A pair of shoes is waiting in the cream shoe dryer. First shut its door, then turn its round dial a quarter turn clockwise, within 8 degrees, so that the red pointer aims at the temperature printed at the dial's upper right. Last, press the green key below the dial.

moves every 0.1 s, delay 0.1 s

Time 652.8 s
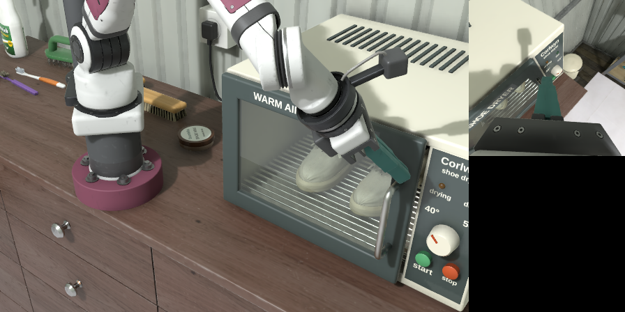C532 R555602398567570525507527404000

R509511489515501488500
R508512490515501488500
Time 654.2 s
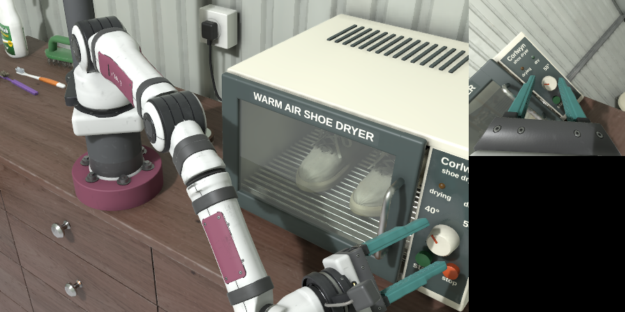C532 R567624390587484546540578451048

R510510509511502491500
R513505513508501495500
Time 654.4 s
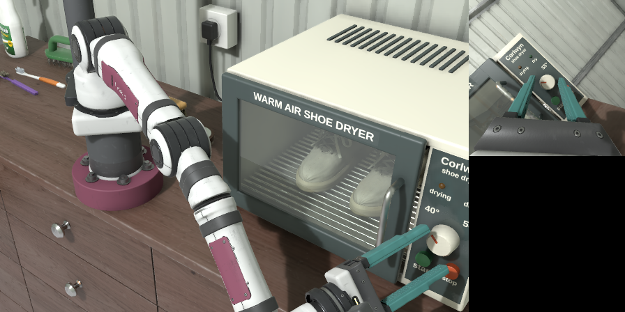C532 R568626391587475544544578456048

R513502513
R510500510501500499500
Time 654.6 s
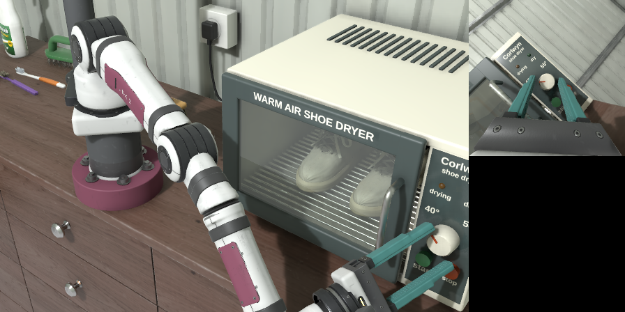C532 R571627395586471542546579460048

R506500506
R502500502
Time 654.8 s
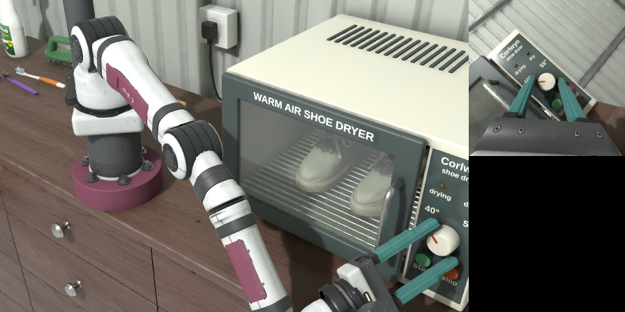C532 R573627396586470542547579460048

hold
hold
R500500500500500500460
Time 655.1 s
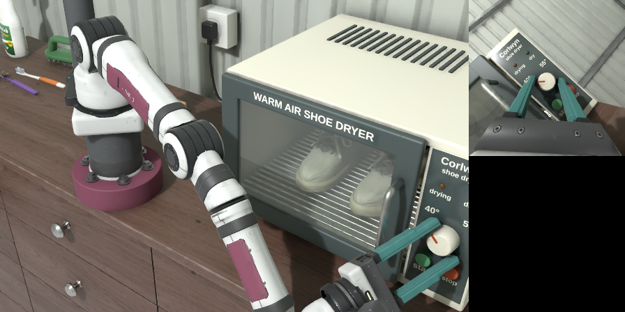C532 R573627396586470542547579460048

R500500500500500500460
R500500500500500500460
R500500500500500500460
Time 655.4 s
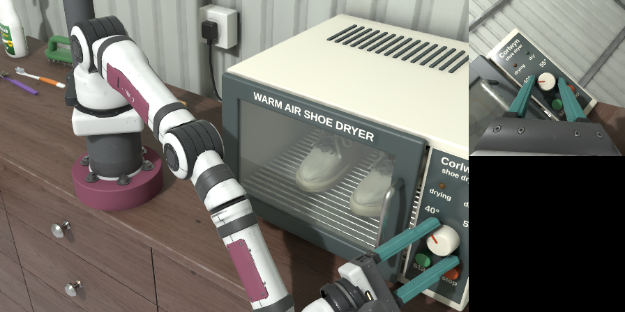C532 R573627396586470542547579460039

R500500500500500500490
R500500500500500500490
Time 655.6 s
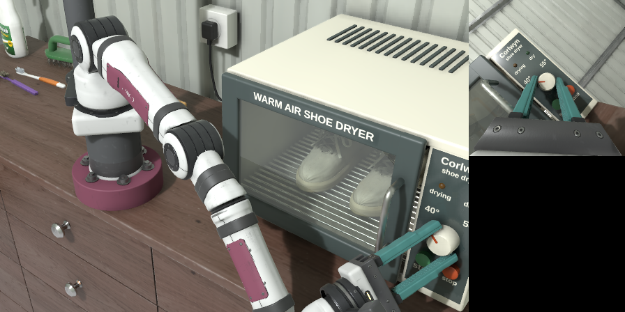C532 R573627396586470542547579460039

R500500500500500501490
R500500500502500504500
R500500500505500507500
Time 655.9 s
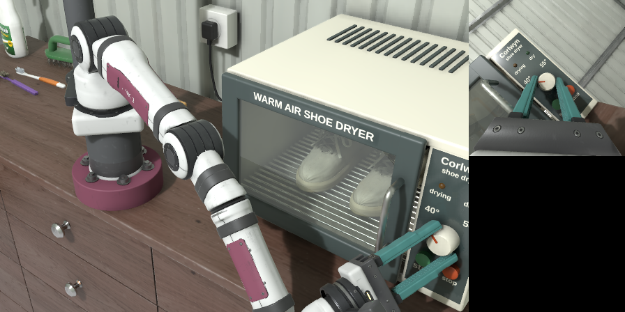C532 R573627396586470542546580461039

R500501499508500510500
R500501499510500512500
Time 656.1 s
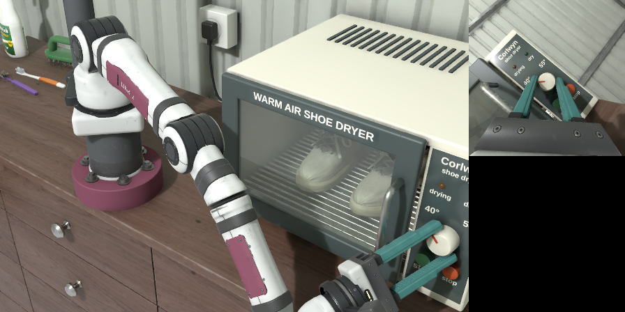C532 R573627396588474540541584465039

R500501499511500514500
R500501499512500515500
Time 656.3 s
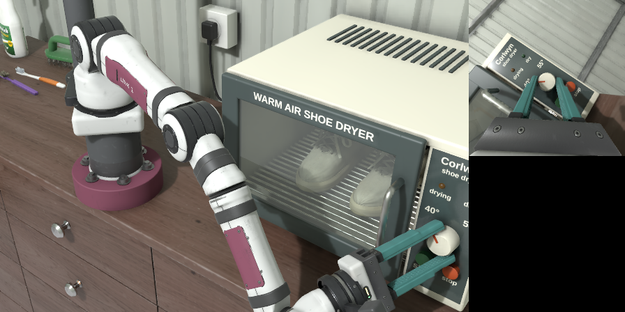C532 R573627396590479538533590472039

R500501499512500514500
R500501500511500514500
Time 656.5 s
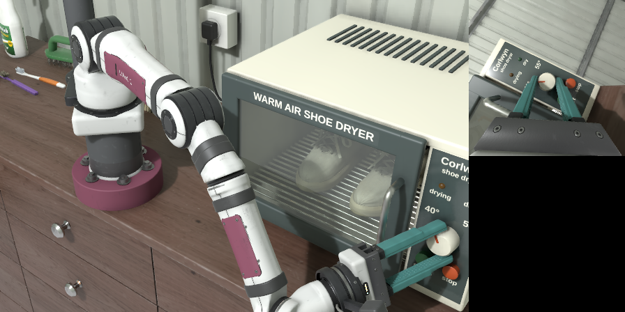C532 R573627396592485537523596481039

R500501500511501514500
R500501500511500515500
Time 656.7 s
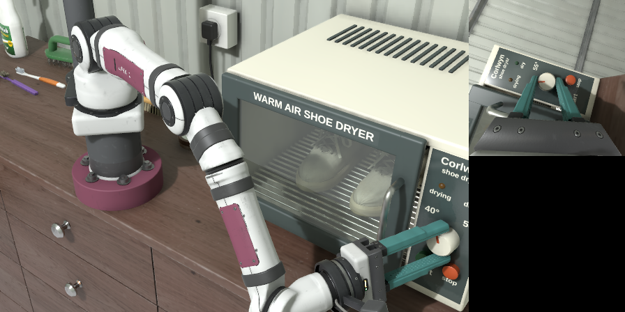C532 R573627396593491536513599490039

R500501500511500515500
R500501500511500514500
